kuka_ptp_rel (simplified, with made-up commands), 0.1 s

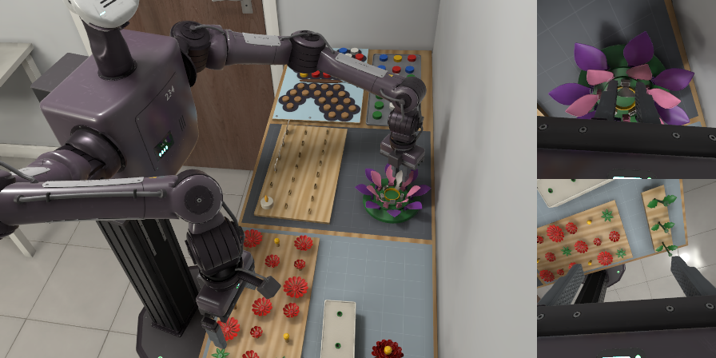R joints -22 135 28 112 -71 37 138, 441 -308 378, 0 0 -100, 0 -100 0, 110. L joints 67 40 -75 49 -77 -15 167, 583 370 83, 2 3 -100, 95 -32 1, 21. Torso joints 796. Base. Camera 756 -654 1191, -35 59 -73, 91 40 -11

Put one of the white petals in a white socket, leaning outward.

L: PTP_REL {A1 -0.20, A2 -0.17, A3 -0.07, A4 -0.39, A5 0.35, A6 0.04, A7 -0.27}
L: GRIP(17.8)
